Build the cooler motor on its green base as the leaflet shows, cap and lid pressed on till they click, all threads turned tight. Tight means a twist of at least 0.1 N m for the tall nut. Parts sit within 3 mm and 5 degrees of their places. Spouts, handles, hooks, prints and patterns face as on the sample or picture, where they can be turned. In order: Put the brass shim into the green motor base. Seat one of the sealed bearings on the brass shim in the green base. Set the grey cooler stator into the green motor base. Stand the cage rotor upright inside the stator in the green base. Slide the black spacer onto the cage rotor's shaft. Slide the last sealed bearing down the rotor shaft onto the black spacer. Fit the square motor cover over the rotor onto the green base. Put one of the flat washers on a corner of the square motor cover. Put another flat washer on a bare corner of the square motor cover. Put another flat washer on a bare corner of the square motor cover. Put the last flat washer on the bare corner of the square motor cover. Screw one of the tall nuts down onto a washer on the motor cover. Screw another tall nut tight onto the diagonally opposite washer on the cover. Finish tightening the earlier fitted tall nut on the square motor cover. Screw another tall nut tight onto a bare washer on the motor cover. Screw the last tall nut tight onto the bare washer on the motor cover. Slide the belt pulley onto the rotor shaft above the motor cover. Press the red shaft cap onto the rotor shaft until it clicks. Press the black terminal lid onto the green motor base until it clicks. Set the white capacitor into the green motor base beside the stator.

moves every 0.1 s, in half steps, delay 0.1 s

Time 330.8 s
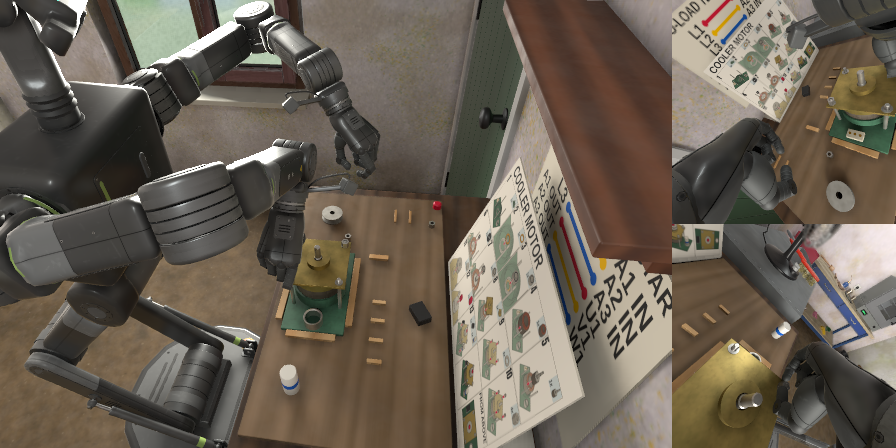C545 R474664376488599502490500401003t518534607i518558608m507545562r490543556l478542551e459583334 L505649434500600500427500568009t517470606i518436608m506457574r490460566l478461560e448601518

hold
Rt501516490i504483488
Rt500503499i501497499
Rt500499500i500501500
Rt500498500i500502500
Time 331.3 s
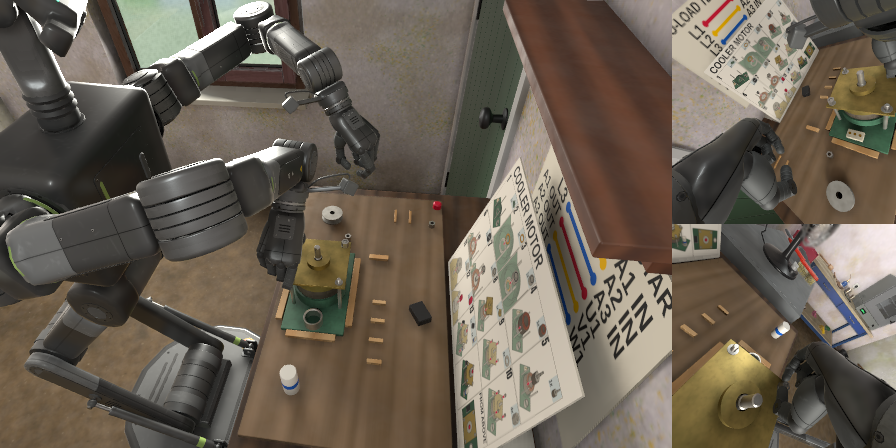C545 R474664376489599501490500401003t518534607i519558609m507545562r490543556l478542551e459582335 L505648434500600500427500568009t517470606i518436608m506457574r490460566l478461560e448601518

Rt500498500i499503500
Rt499497500i499503500
Rt499495500i499505500m500499503r500498502l500499502
Rm500499506r500499504l500499503
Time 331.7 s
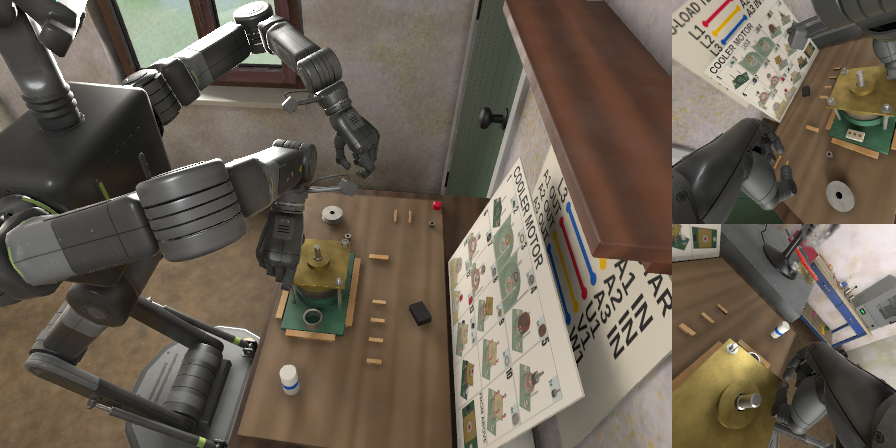C545 R473664375488599501490500401007t518531607i518561609m507545563r490543556l478542551e459582335 L505648434500600500427500568009t517470606i518436608m506457574r490460566l478461560e448601518

Rt500498500i500503499r500497505l501497504
Rt500501500m500500506r500499506l501499505
Rt500502500m500500506
Rr500500504l500500503
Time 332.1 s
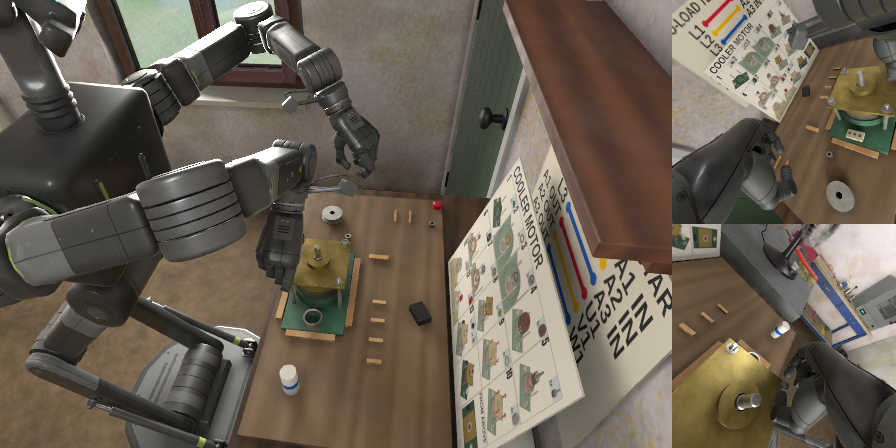C545 R473664375488599501490500400012t517528607i518564608m507544569r490540561l479539555e459583335 L505648434500600500427500568009t517470606i518436608m506457574r490460566l478461560e448601518

R499498498500490500500i500499500m500500503
R499498498500464500500r500500502l500500502
R498498499500434500500r500500502
R498498499500408500500
